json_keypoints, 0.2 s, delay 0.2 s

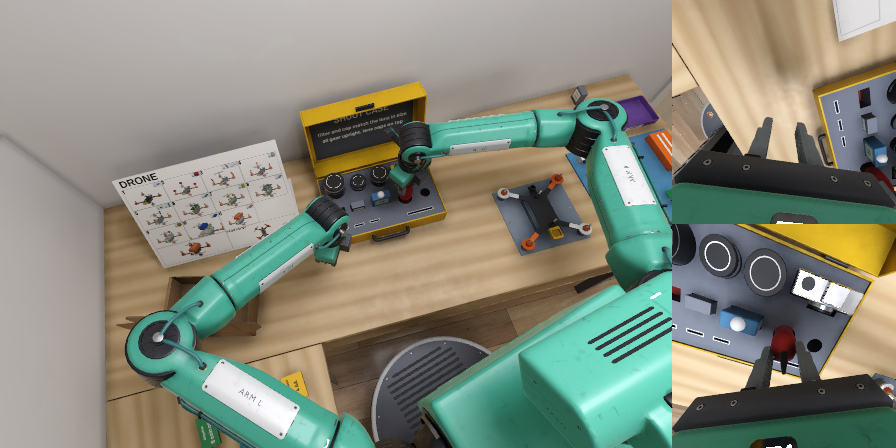R 602 -142 117, 1 0 -100, 25 -97 0, 31. L 522 126 152, 0 0 -100, 70 -71 0, 32. Base. Camera 189 226 1097, 39 -14 -91, -49 -87 -8
{"right": {"points": [600.7, -142.1, 236.5, 595.9, -117.3, 116.5, 608.9, -167.0, 116.6]}, "left": {"points": [522.5, 126.5, 271.5, 540.5, 108.0, 151.5, 504.1, 144.6, 151.5]}, "base": [0.0, 0.0, 0.000]}

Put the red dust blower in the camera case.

{"right": {"points": [591.6, -145.0, 222.9, 596.6, -133.7, 103.2, 601.7, -153.1, 103.2]}, "left": {"points": [522.3, 126.3, 271.6, 540.3, 107.9, 151.6, 503.9, 144.5, 151.6]}}
